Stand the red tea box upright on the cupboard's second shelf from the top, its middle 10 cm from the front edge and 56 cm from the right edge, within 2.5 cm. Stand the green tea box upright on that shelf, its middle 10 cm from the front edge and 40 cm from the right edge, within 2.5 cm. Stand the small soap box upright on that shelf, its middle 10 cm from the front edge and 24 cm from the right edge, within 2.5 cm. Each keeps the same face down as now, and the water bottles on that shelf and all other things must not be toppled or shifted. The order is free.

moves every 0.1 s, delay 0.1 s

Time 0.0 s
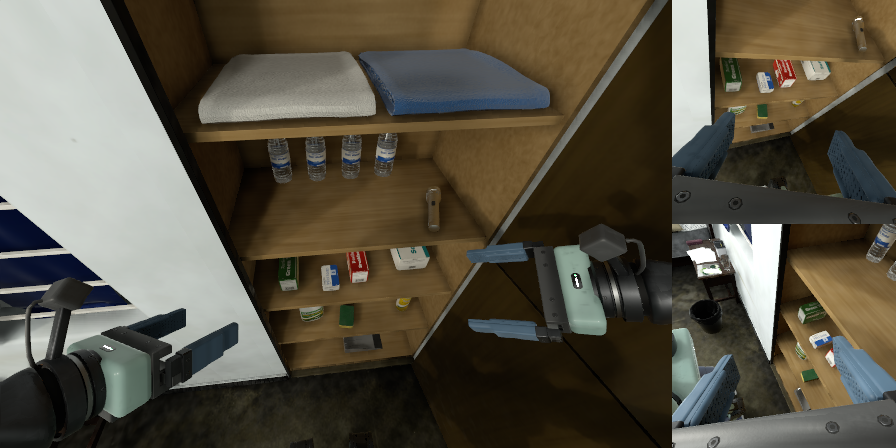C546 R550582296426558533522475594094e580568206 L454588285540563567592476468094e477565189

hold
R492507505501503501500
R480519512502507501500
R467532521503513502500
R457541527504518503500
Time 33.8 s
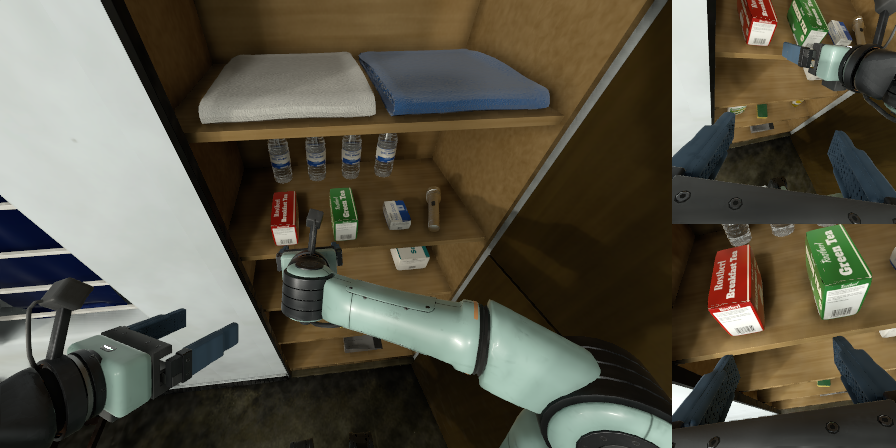C545 R485613340492562578600500510094e556568260 L452592290540562567591476468094e475569193

hold
hold
hold
hold
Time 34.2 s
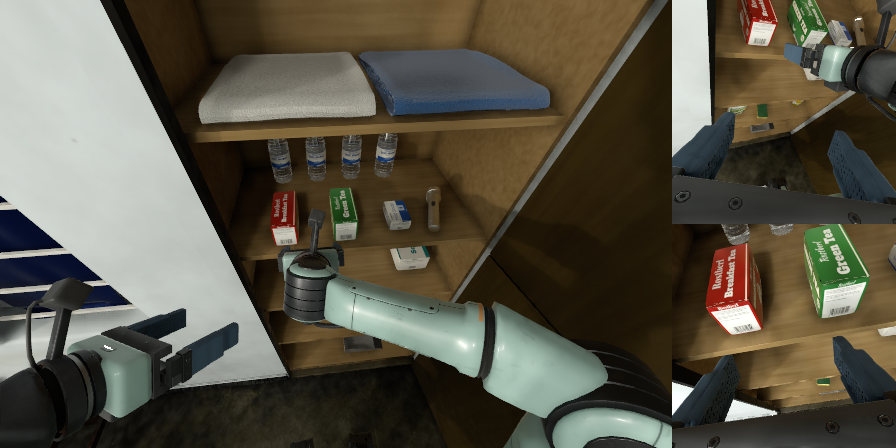C545 R486613340492562578600500510094e556568260 L452592290540563567591476468094e475569193

hold
hold
hold
hold
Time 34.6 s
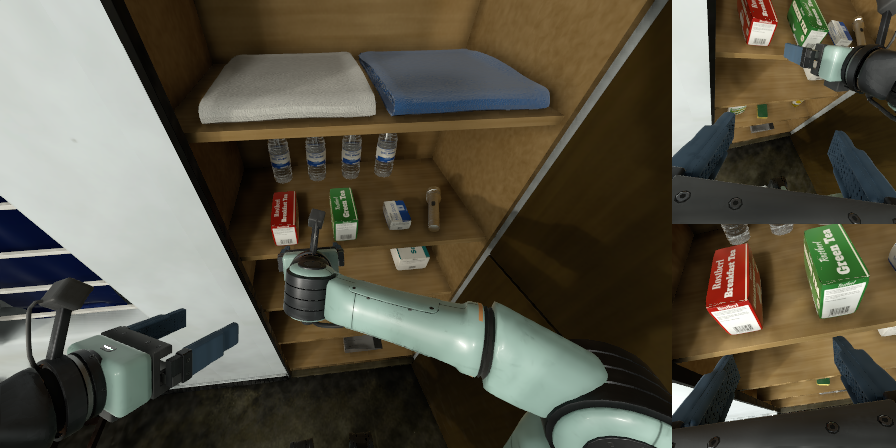C545 R486613340492562578600500510094e556568260 L452592290540562567591476468094e475569193

done
